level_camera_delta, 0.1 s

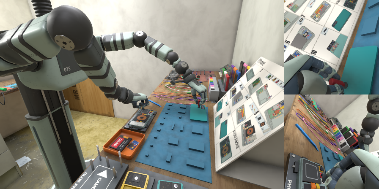R -13 332 627, 28 95 17, 79 -33 51, 0, tips 18 37 68, 15 38 104, 5 36 63, -9 34 56. L 270 327 649, 11 99 -5, -63 11 77, 6, tips 12 -30 105, 19 -48 105, 6 -48 105, -9 -36 47. Base. Camera 381, -2 38 93, 100 6 0

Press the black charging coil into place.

R493507469500500500500t500500500i500502500m500500500r500500501 L500501499500500500494t502491497i499506498m500503499r500500500 B500500500
